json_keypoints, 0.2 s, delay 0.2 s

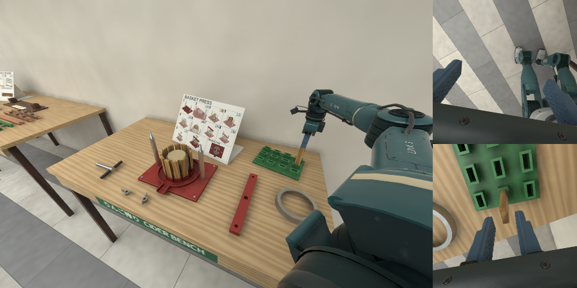R 355 -717 155, 0 0 -100, 36 -93 0, 28. L 363 327 391, -1 -1 -100, -15 -99 1, 110. Base. Head -35 34. Camera 102 -51 551, 68 -48 -56, -58 -82 0
{"right": {"points": [354.8, -717.1, 274.9, 346.1, -694.7, 154.9, 363.1, -739.5, 154.9]}, "left": {"points": [364.4, 327.5, 511.5, 353.9, 262.2, 392.1, 373.0, 390.8, 390.8]}, "base": [0.0, 0.0, 0.000], "head": [-0.613, 0.594]}

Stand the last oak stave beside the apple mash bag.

{"right": {"points": [355.4, -715.6, 266.1, 346.9, -693.0, 146.1, 363.9, -737.8, 146.0]}, "left": {"points": [364.3, 327.6, 511.4, 353.8, 262.3, 392.1, 372.9, 390.9, 390.8]}, "base": [0.2, 0.1, 0.000]}
